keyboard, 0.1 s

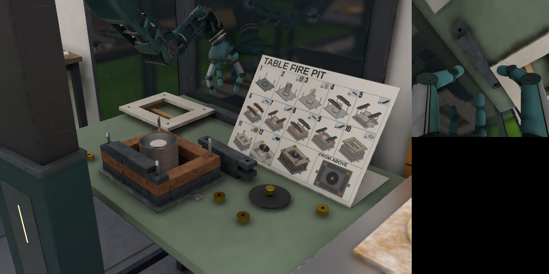R 52 484 1389, 1 100 0, -94 1 33, 73, tips 0 -44 152, 38 22 153, -39 22 152. Base. Camera 603, -1 44 90, 100 2 0

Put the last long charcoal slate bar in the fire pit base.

> f10
